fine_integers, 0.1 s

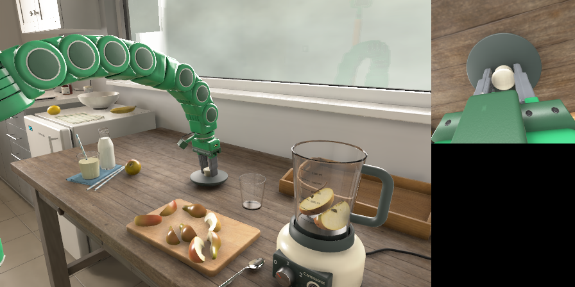R 661 546 44, 9 9 -99, 67 -74 0, 37. Camera 648 -488 460, 3 96 -29, 100 -4 -2
66064,54567,4436,-28843,-11085,-1853,3697

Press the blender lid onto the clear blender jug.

66406,53632,8902,-29001,-10712,-1861,2009
